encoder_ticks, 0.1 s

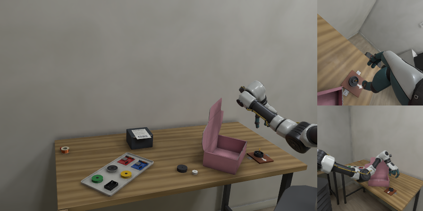R joints 39 44 67 -3 -110 86, 405 -664 976, 1 0 -100, -45 -89 0, 48, tips 15 16 124, 24 79 125, 6 79 125, -10 40 66, -22 39 60. Torso joints 342. Base. Camera 53 755 1510, 54 -78 -32, -81 -59 4
2493,2554,2806,2012,794,3027,48,15,16,124,24,79,125,6,79,125,-10,40,66,-22,39,60,342,0,0,2048

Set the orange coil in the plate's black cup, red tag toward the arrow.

2618,2540,2734,1928,759,2980,50,15,14,124,24,80,125,6,79,125,-10,40,66,-22,39,60,342,0,0,2048
